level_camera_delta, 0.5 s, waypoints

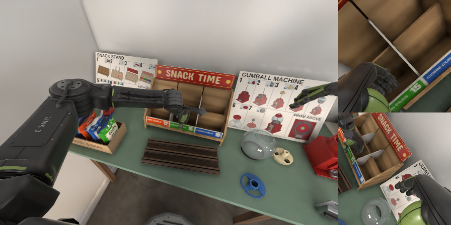R 373 245 219, -1 100 0, -31 0 95, 96, tips 15 -12 123, 21 106 124, 4 106 125, -13 107 122, -28 104 102. L 68 499 414, -2 99 -12, -42 -11 -90, 38, tips 15 -20 124, 21 -73 126, 4 -73 126, -13 -73 122, -27 -75 109. Base. Head 9 45. Camera 582, 0 71 70, 100 0 0

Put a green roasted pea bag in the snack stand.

R500500500 L491437504502487501500t500500500i500500500m500500500r500500500l500500500 B500500500
